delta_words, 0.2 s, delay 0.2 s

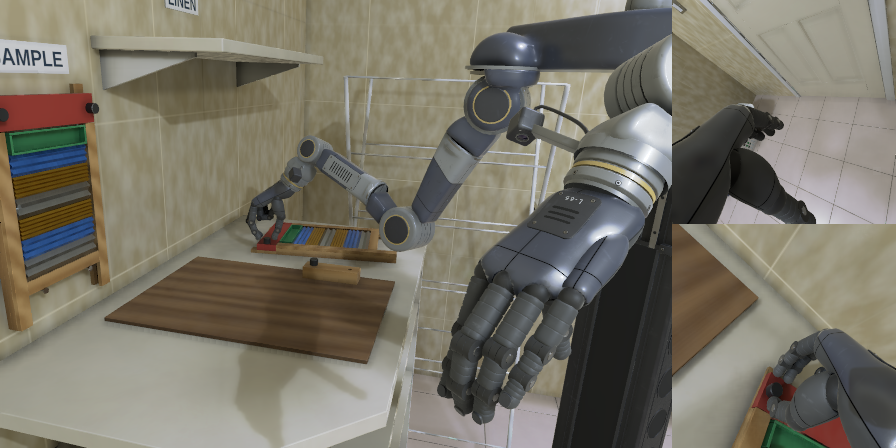R -157 378 1179, 0 100 0, -99 0 12, 23, tips 15 29 124, 23 66 125, 7 66 125, -10 41 66, -21 39 59. L 141 205 335, 0 100 0, 85 0 52, 96, tips 15 12 123, 21 -106 124, 4 -106 125, -13 -107 122, -28 -104 102. Base. Camera 426, 1 28 96, 100 -4 0

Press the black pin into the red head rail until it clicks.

R down 7 away 1 close 8t500501500i500492500m500492500r500500500l500500499 L right 0 tipaway 0 B500500500
